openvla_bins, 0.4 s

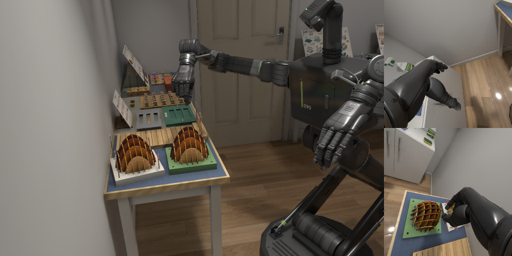R -16 -103 1216, 4 95 30, -28 30 -91, 4, tips 15 33 124, 15 60 126, 7 43 71, -10 40 64, -22 39 59. L 362 64 803, 6 91 40, 87 -24 43, 96, tips 15 12 123, 21 -106 124, 4 -106 125, -13 -107 122, -28 -104 102. Base. Camera 629, -5 -91 -40

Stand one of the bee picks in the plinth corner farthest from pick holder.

138 116 153 134 183 151 10 128 128 128 128 128 128 128 128 130 128 128 129 128 128 128 128 128 128 128 128 128 255 128 128 128 128 128 128 128 128 128 128 128 128 128 128 128 128 128 128
